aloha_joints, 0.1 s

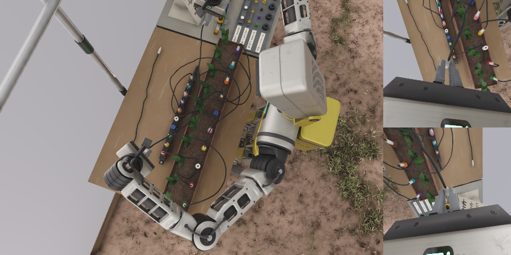R joints 128 54 -103 100 -70 96 -44, 440 -252 359, 15 4 -99, 99 -1 15, 11. L joints 116 60 -93 79 -58 100 -94, 462 306 361, 1 -41 -91, -85 47 -23, 11. Torso joints 470. Base. Camera 288 322 1135, 7 -19 -98, -94 -34 0
[2.018, 1.039, -1.627, 1.382, -1.006, 1.746, -1.645, 0.10, 2.230, 0.940, -1.794, 1.745, -1.219, 1.675, -0.766, 0.10, 0.470, 0.000, 0.000, 0.000]

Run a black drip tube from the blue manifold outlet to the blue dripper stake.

[2.018, 1.038, -1.627, 1.389, -1.006, 1.743, -1.638, 0.00, 2.232, 0.944, -1.794, 1.748, -1.220, 1.677, -0.759, 0.00, 0.470, -0.010, 0.000, -0.058]
